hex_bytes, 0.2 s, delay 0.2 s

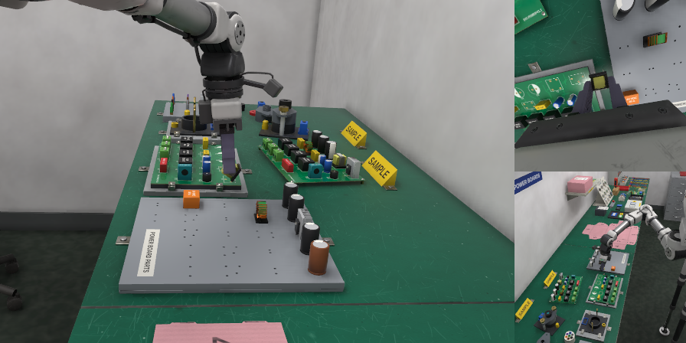R -31 285 828, 11 99 1, 12 0 -99, 29. Base. Camera 342, 2 34 94, 100 -7 0

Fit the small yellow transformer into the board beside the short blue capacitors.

8186E67F07E9563800FF9800800800
